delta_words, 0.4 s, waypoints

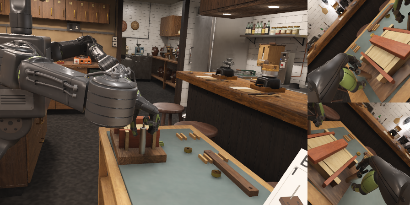R -16 298 857, 2 100 4, 86 -3 50, 44, tips 15 17 124, 24 76 126, 6 76 125, -10 40 62, -21 39 58. L -83 298 1108, 1 100 0, -100 1 0, 45, tips 15 -17 124, 24 -77 125, 6 -77 125, -10 -40 64, -22 -39 57. Base. Camera 422, 2 22 98, 100 -7 0

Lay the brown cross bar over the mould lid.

R right 13 up 62 near 2 tipaway 0t500500500i500501500m500500500r500500504l501500502 L right 6 up 37 away 29 tipaway 0 open 1t500501500m500499500r500500502l500500502 B500500500
